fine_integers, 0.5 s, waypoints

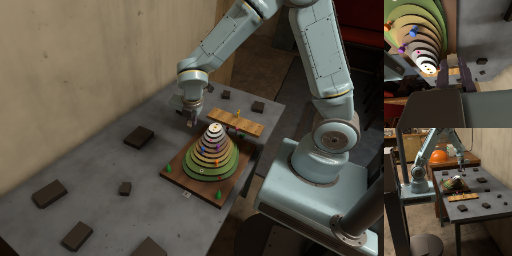R 466 133 959, 4 -18 -98, 99 12 2, 18. Base. Camera 165 674 1445, 37 -67 -64, -85 -52 5
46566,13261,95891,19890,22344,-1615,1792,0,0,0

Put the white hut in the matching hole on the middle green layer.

37633,20559,89808,21174,21258,-1716,0,0,-5,0
